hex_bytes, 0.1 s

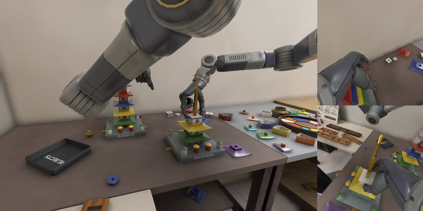R 136 201 547, 12 91 -41, -96 0 -28, 31, tips 15 15 124, 15 77 125, 6 45 63, -10 43 56, -22 42 51. L -39 123 739, 36 93 9, 23 0 -97, 38, tips 15 -10 124, 15 -83 125, 6 -43 74, -10 -40 66, -22 -39 59. Camera 334, 0 29 96, 100 -1 0

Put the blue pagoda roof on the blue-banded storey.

7967EE75C7F48038179A18008008008008008008007F381A80080D8008008008008008008008008008009AA800800800800800800800800800800800800800800800
